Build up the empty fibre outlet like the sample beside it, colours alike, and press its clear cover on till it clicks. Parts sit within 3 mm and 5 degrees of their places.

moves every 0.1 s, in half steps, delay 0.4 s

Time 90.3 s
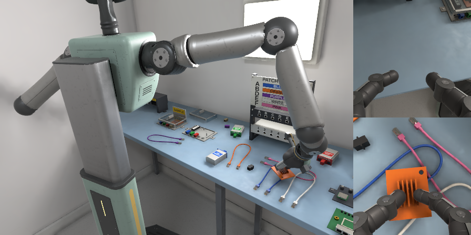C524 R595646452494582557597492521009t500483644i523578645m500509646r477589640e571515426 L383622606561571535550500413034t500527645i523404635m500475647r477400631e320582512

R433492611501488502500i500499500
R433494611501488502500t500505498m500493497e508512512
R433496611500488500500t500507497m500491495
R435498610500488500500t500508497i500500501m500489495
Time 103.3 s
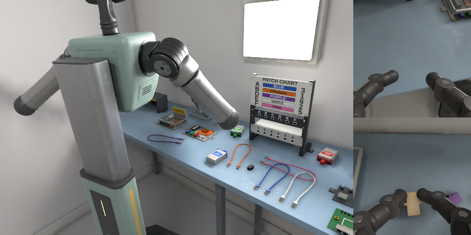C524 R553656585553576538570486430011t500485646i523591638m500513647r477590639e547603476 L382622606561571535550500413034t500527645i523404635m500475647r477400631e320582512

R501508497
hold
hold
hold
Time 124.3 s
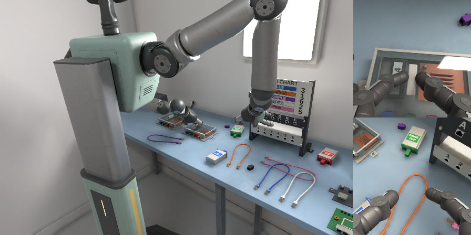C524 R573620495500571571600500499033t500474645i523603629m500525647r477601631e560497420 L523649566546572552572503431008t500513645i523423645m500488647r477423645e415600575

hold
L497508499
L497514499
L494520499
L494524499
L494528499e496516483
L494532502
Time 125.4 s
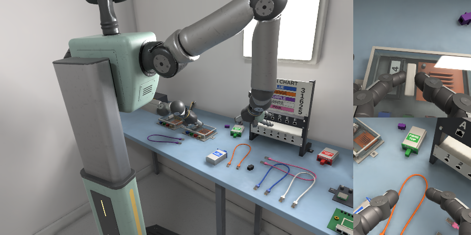C524 R572620495500571571600500499033t500474645i523603629m500525647r477601631e560497420 L524650565548571552572502431007t500511643i523423645m500486647r477423645e415601574

L492512503
L492504503
L494496502
L494492502499500503500
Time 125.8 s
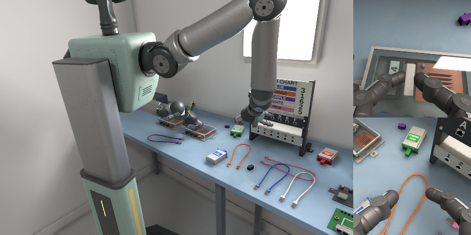C524 R572620495500571571600500499033t500474645i523603629m500525647r477601631e560497420 L524650565548571552572501431007t500510643i523423645m500486647r477423645e415601574

L496490501
hold
L497492499m500509496
hold
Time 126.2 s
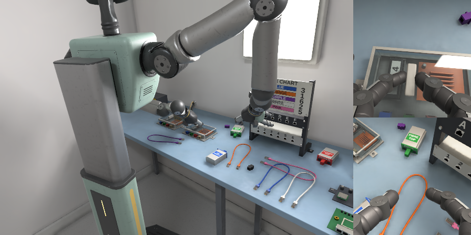C524 R573620495500571571600500499033t500474645i523603629m500525647r477601631e560497420 L523650566547572552572503431008t500512644i523423645m500487647r477423645e415602574

hold
Lt500494498m500507497
Lt500498499m500502499
Lt500501500m500499500
hold
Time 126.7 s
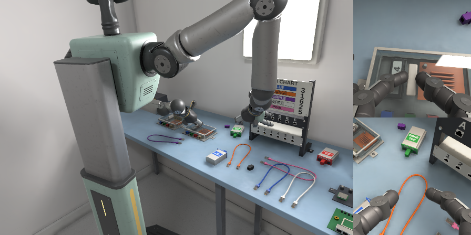C524 R573620495500571571600500499033t500474645i523603629m500525647r477601631e560497420 L523649566546572552572504431008t500513645i523423645m500488647r477423645e414602574

Lt500501500m500499500
Lt500501500m500499500
Lt500503500m500497500
Lt500505500i500492496m500495500r500492496
Li500486492r500486492
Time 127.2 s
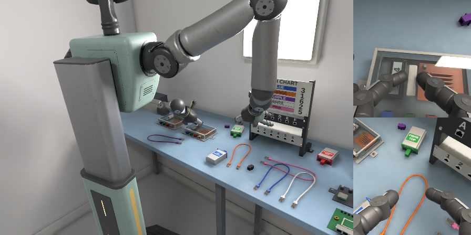C524 R573620495500571571600500499033t500474645i523603629m500525647r477601631e560497420 L523649566546572552572503431012t500515645i523423645m500486647r477423645e415601574

Li500486492r500484490
Li500487491m500499499r500487491
Li500488492r500490493
L497494499i500490493
L496474498i500493495r500495497
L492452498500504500500t500501500m500499500r500496497
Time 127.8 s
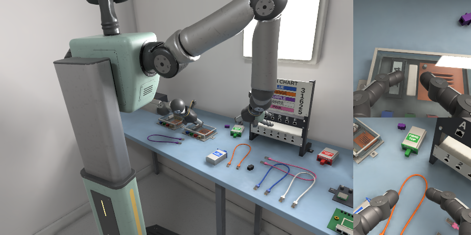C524 R573620495500571571600500499033t500474645i523603629m500525647r477601631e560497420 L523649566546572552572503431021t500520645i523410638m500482647r477409638e415602574

L475434495499512498500t500505499m500495500r500497497
L457426491499520498500t500508499i500499499m500492500
L435436487499528498500t500511500m500489500r500496497
L423452483498536497500t500511500m500489500r500496496
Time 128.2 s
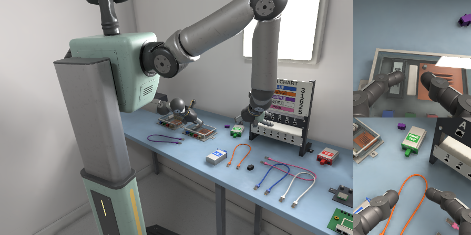C524 R573620495500571571600500499033t500474645i523603629m500525647r477601631e560497420 L523645566546572551572503430021t500520645i523398630m500482646r477400631e414601575

L431466484498532497500
L448478487499524496500r500499499e411548413
L462484487501520497500t500503500e433548388
L466484489499518498500e455550356
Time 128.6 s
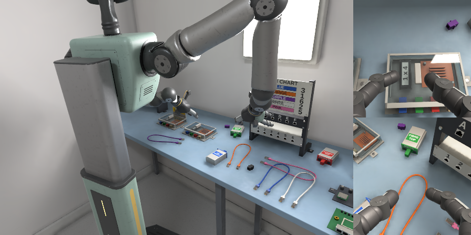C524 R573620495500571571600500499033t500474645i523603629m500525647r477601631e560497420 L512631564555572542558502419038t500528645i523398629m500473647r477399631e394605573

L469480490499516498500e483546330
L472484498499512498500e507530345
L481494501e510512416
Le502502482
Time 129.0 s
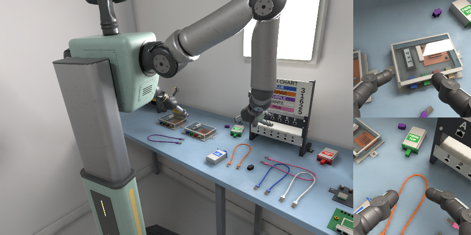C524 R573620495500571571600500499033t500474645i523603629m500525647r477601631e560497420 L501626561564571530542500409050t500534645i523397629m500467646r477397629e378617547

hold
hold
hold
hold
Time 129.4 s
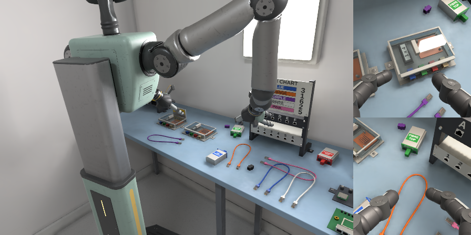C524 R573620495500571571600500499033t500474645i523603629m500525647r477601631e560497420 L497624560566571525536500407050t500534645i523397629m500467646r477398629e379621525

hold
hold
hold
hold
